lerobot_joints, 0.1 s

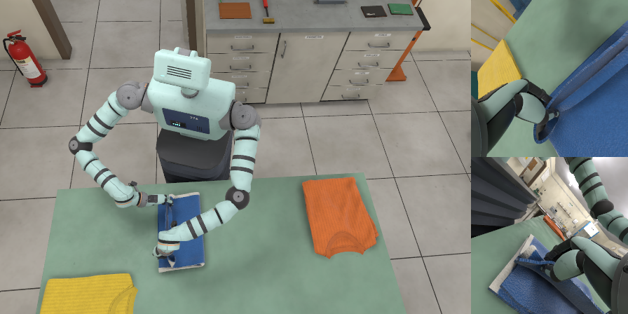R joints 47 47 -61 104 127 -56 -51, 353 -28 874, -12 35 -93, -24 90 37, 1, tips 15 36 102, 18 50 106, 6 50 106. L joints 75 25 -68 62 100 -81 5, 555 42 874, -12 35 -93, -37 85 37, 0, tips 14 -33 104, 17 -47 105, 2 -46 105. Torso joints 273. Base. Camera 844 301 2289, -49 -6 -87, -22 97 6
{"right_j1.pos": 47.5, "right_j2.pos": 47.0, "right_j3.pos": -61.0, "right_j4.pos": 104.2, "right_j5.pos": 126.7, "right_j6.pos": -56.4, "right_j7.pos": -51.5, "right_grip.pos": 1, "right_thumb_x.pos": 15.0, "right_thumb_y.pos": 36.4, "right_thumb_z.pos": 102.1, "right_index_x.pos": 18.4, "right_index_y.pos": 49.7, "right_index_z.pos": 105.6, "right_middle_x.pos": 5.7, "right_middle_y.pos": 50.4, "right_middle_z.pos": 106.5, "left_j1.pos": 75.4, "left_j2.pos": 25.1, "left_j3.pos": -68.2, "left_j4.pos": 62.3, "left_j5.pos": 100.5, "left_j6.pos": -80.7, "left_j7.pos": 5.5, "left_grip.pos": 1, "left_thumb_x.pos": 13.7, "left_thumb_y.pos": -33.3, "left_thumb_z.pos": 103.7, "left_index_x.pos": 17.3, "left_index_y.pos": -46.8, "left_index_z.pos": 105.0, "left_middle_x.pos": 1.8, "left_middle_y.pos": -45.9, "left_middle_z.pos": 104.6, "t1.pos": 273.5, "forward.pos": 0.0, "left.pos": 0.0, "turn_left.pos": 0.0}

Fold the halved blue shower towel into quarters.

{"right_j1.pos": 46.8, "right_j2.pos": 47.0, "right_j3.pos": -60.6, "right_j4.pos": 103.8, "right_j5.pos": 127.4, "right_j6.pos": -56.6, "right_j7.pos": -52.6, "right_grip.pos": 0, "right_thumb_x.pos": 18.5, "right_thumb_y.pos": 66.4, "right_thumb_z.pos": 83.2, "right_index_x.pos": 15.9, "right_index_y.pos": 23.7, "right_index_z.pos": 91.5, "right_middle_x.pos": 4.3, "right_middle_y.pos": 34.3, "right_middle_z.pos": 97.4, "left_j1.pos": 75.7, "left_j2.pos": 24.0, "left_j3.pos": -68.4, "left_j4.pos": 60.8, "left_j5.pos": 100.4, "left_j6.pos": -81.0, "left_j7.pos": 5.3, "left_grip.pos": 0, "left_thumb_x.pos": 18.5, "left_thumb_y.pos": -68.6, "left_thumb_z.pos": 81.6, "left_index_x.pos": 16.3, "left_index_y.pos": -22.3, "left_index_z.pos": 91.0, "left_middle_x.pos": 4.3, "left_middle_y.pos": -34.2, "left_middle_z.pos": 98.2, "t1.pos": 273.5, "forward.pos": 0.2, "left.pos": 0.0, "turn_left.pos": 0.0}
